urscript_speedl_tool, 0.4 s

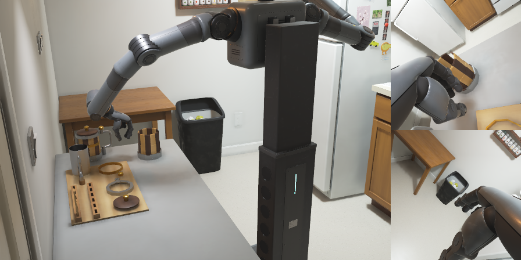R 530 261 2215, 0 100 0, -49 0 87, 96, tips 17 -13 122, 29 106 123, 6 107 125, -18 107 121. L -334 642 1705, -3 99 11, -76 5 -65, 21, tips 16 -28 124, 25 -66 125, 6 -66 125, -13 -41 66. Base. Camera 1603, -1 34 94, 100 3 0

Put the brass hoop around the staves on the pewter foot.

speedl(in_tool([0.000, 0.000, 0.000, 0.00, 0.00, 0.00]), a=5) # right
rq_move(0) # right
set_thumb([0.000, 0.000, 0.000]) # right
set_index([0.000, 0.000, 0.000]) # right
set_middle([0.000, 0.000, 0.000]) # right
set_ring([0.000, 0.000, 0.000]) # right
speedl(in_tool([-0.049, 0.058, 0.008, -0.11, 0.06, -1.21]), a=5) # left
rq_move(199) # left
set_thumb([0.000, 0.000, 0.000]) # left
set_index([0.000, 0.000, 0.000]) # left
set_middle([0.000, 0.000, 0.000]) # left
set_ring([0.000, 0.000, 0.000]) # left
set_base([0.000, 0.000, 0.000])
